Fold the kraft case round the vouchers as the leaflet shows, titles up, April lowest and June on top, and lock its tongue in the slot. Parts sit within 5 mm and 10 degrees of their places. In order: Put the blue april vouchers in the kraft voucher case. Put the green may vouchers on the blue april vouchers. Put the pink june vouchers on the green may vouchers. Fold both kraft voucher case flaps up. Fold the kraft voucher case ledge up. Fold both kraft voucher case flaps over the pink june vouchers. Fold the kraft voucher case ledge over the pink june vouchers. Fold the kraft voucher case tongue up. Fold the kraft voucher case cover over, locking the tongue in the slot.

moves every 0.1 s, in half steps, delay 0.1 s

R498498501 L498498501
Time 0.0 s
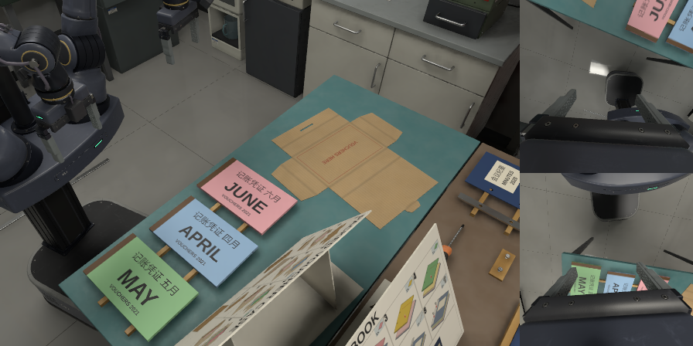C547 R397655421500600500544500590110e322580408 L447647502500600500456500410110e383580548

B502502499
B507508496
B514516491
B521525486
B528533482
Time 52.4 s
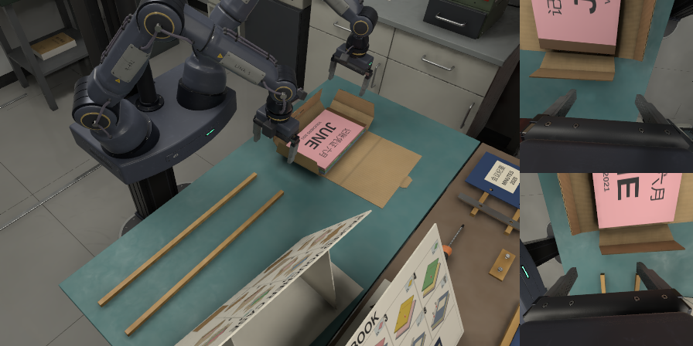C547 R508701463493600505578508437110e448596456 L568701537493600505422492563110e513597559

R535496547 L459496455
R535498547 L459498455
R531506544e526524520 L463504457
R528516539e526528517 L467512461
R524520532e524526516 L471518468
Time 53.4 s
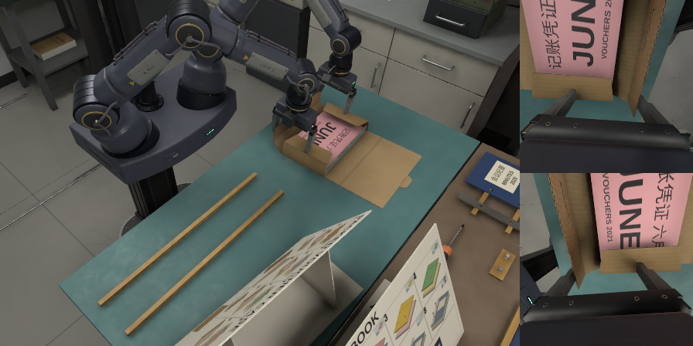C547 R521706479493600506578509438110e459606465 L555706521494600505422492561109e512595554

hold
L499500503501500502500
hold
hold
hold
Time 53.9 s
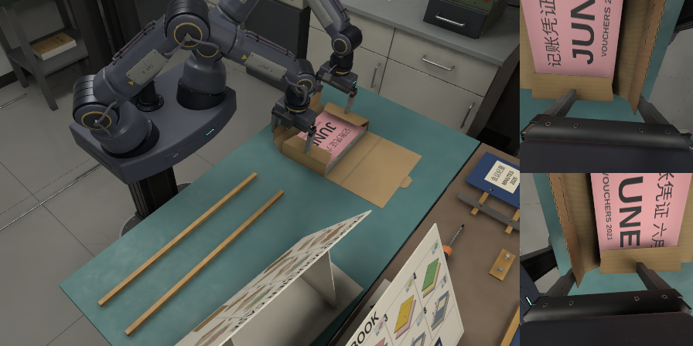C547 R521706478494600505578508438110e459605465 L555706522494600505422492562109e513595554

R499500494502500503460 L501498497504500502460
R505498490506500506460 L506498494505500504460
R511500484506500506460 L513498487506500506460
R515502482503500505500 L517502485
R515506482501500502460 L518504484
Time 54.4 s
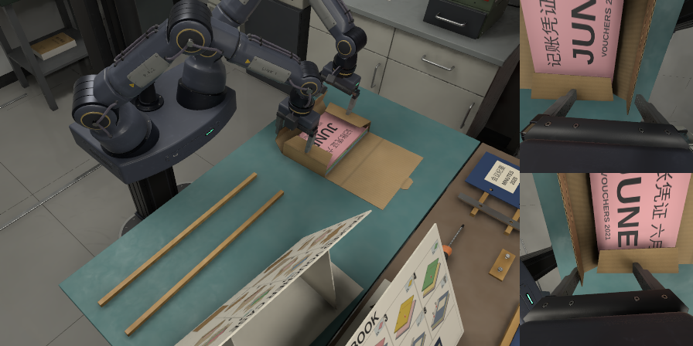C547 R523706476491599508578513438082e461608462 L558706520491599508422488562096e516597552

R513508483500500500460 L516506488500500500460
R509508488496500498470 L509506492499500498460
R503506493494500494500 L502504496495500496469
R500506496494500494500 L497504499495500496500
R498504497497502495500 L498502501497500495500
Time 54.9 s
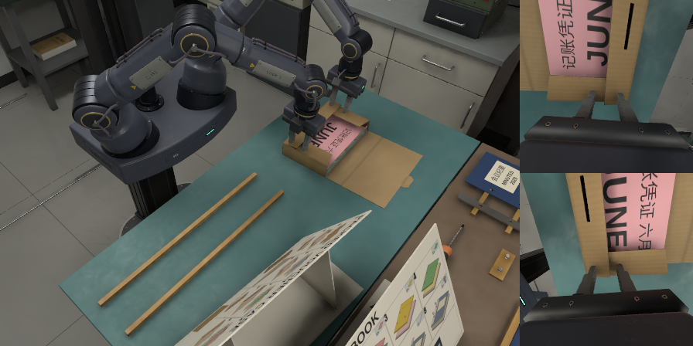C547 R526707474493600506578509438037e462610462 L561707517493600505422491562037e517598551

hold
R498502497499500498500
hold
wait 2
R494488501499500498540
R488476512502500496540
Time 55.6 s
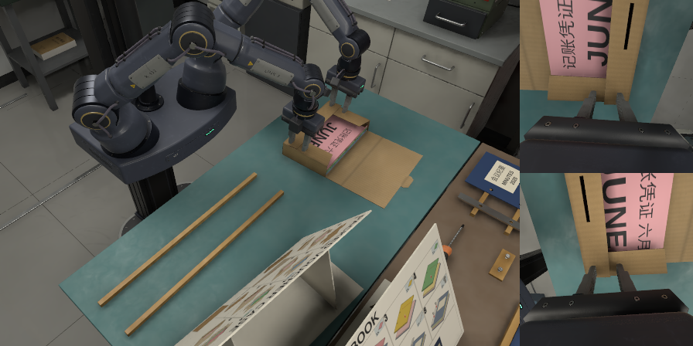C547 R526707474494600505578508438037e462609463 L561707517495600505422493562037e517598552

R477474532504500491540
R468484547506500487540
R462490558508500486540
R461492559510500485540
R463492559510500485539
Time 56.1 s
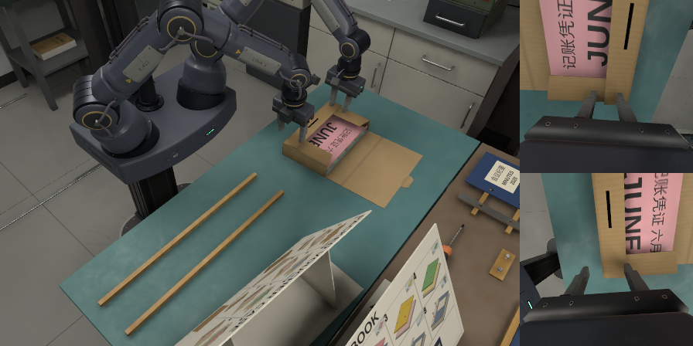C547 R519703484504599510579503438077e453599465 L561707517495600505422493562037e517598552

R463494555510500485500
R472502543507500489500
R482510527505500492500
R493518511
R497522502
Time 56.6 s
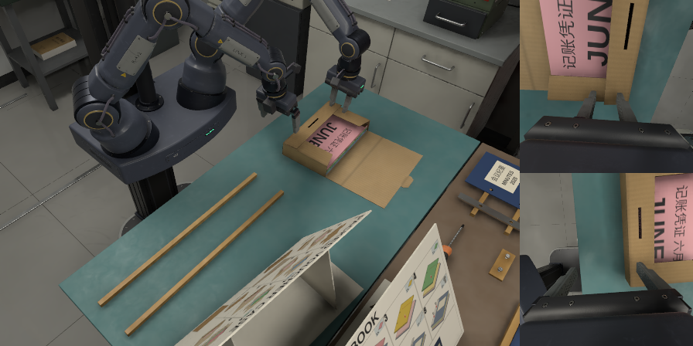C547 R513703495514598516579499438110e448595467 L561707517495600505422493562037e517598552

R499522498
R499518498
R499512498
hold
R497510499501500502500
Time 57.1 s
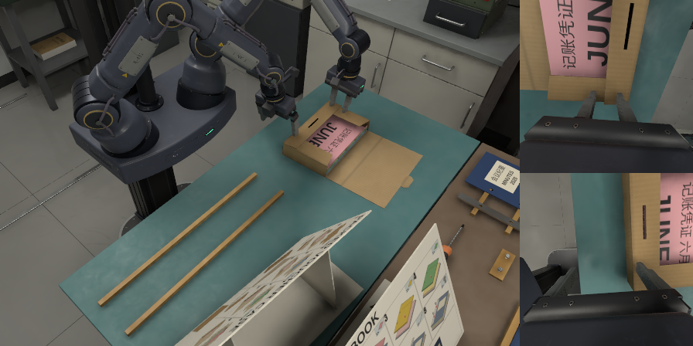C547 R513707495515598515579498438109e450596468 L561707517495600505422493562037e517598552

hold
hold
L509484483499500498463
L521470462495500496500
L540474431492500491500
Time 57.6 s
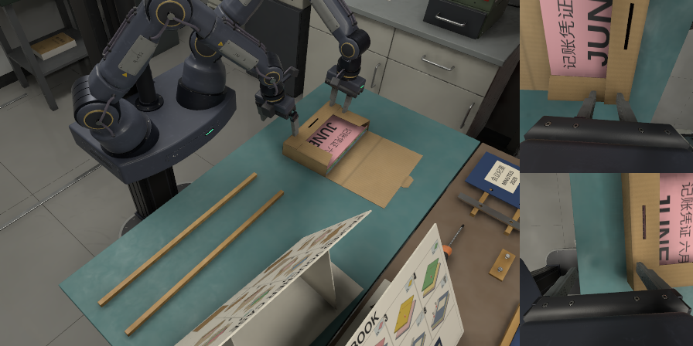C547 R513707495516598515578497438109e449596469 L562705515495600504422494562037e517598551

L552490415490498487500
L559500404489498486500
L561502400489500486500
L560502401489500486500
L558500402489500486500
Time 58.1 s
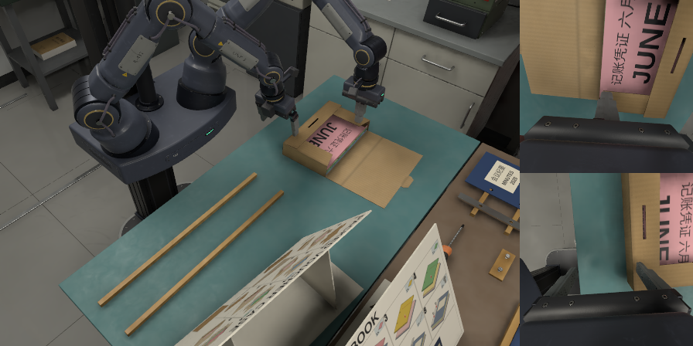C547 R513707495516598515578497438109e449596469 L577704493506600495421508561000e525605540

L560502401489500486500
L560504401489498486500
L561508400489498486500
L560512406489500486500
L561520407490500487500
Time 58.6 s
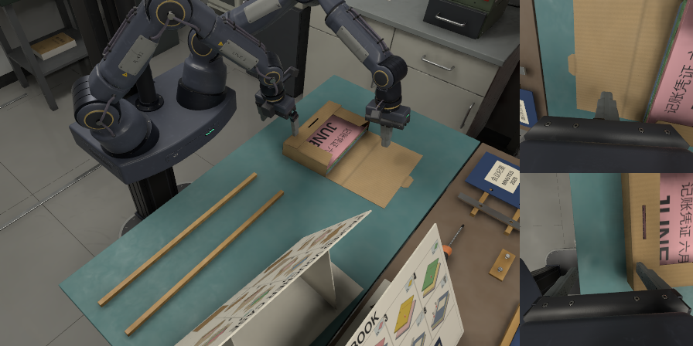C547 R513707495516598515578497438109e449596469 L593705467518597486423522559000e532618524

L559526411493500488500
L555528418493500488500
L549526426493500488500
L530516454
L513506478
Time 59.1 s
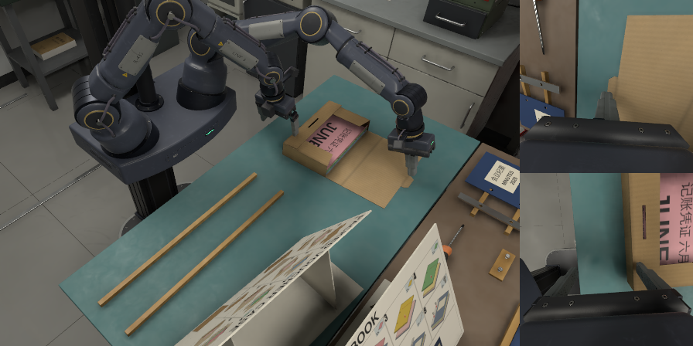C547 R513707495516598515578497438109e449596469 L607712446526594480425533558000e535637508

hold
L500498500
L500498500499500498500
hold
hold
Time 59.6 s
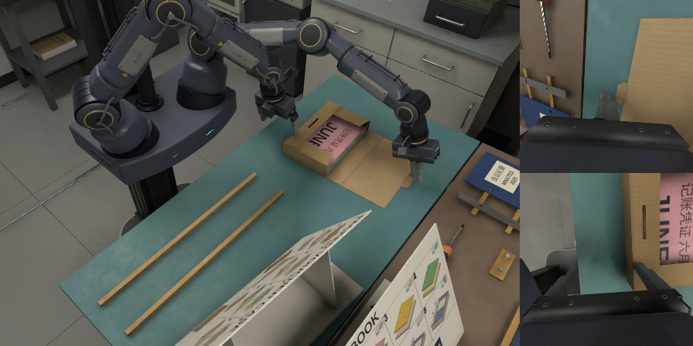C547 R513707495516598515578497438109e449596469 L608713445527594480426534558000e535638507

R496510498
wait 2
L498514501
L498530501498502501500
L497534502
L494526501
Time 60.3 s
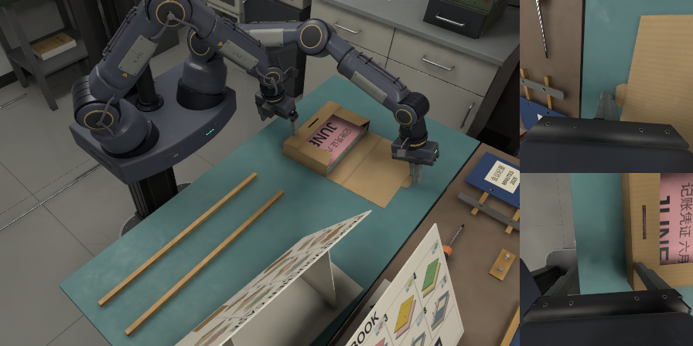C547 R513707495516598515578497438109e449596469 L608717445527594479426534558000e536641508

L490512503
L486504508
L488500507
L490494506
L490488506
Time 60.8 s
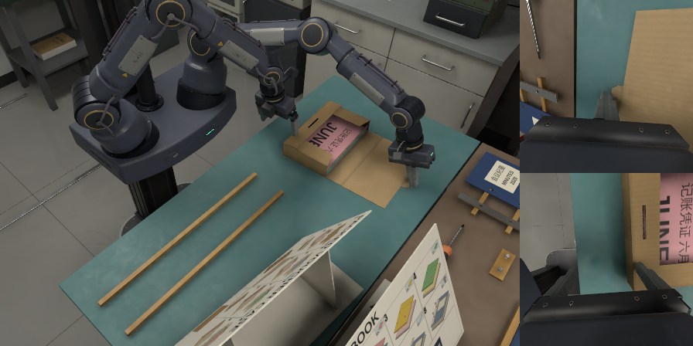C547 R513707495516598515578497438109e449596469 L607718446527594478426535558000e536639509

L488484507
L486484508
L483486510
L481490511
L480496514
